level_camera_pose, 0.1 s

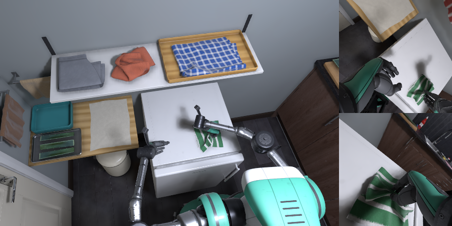R 302 1313 580, 0 100 0, 98 0 20, 2, tips 15 34 125, 21 52 126, 4 51 126, -13 47 122, -28 49 109. L 22 1184 449, 78 49 38, 60 -76 -25, 24, tips 15 -27 124, 21 -66 125, 4 -66 125, -12 -67 121, -27 -69 109. Base. Camera 1360, 4 88 47, 100 -4 0
R576828395500600500598500520002t500500500i500500500m500500500r500500500l500500500 L506796362578549538560424475024t500500500i500500500m500500500r500500500l500500500 B500500500

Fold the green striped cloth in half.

R576825395500600500598500520000t501513496i499492497m501497499r500501500 Li500499501
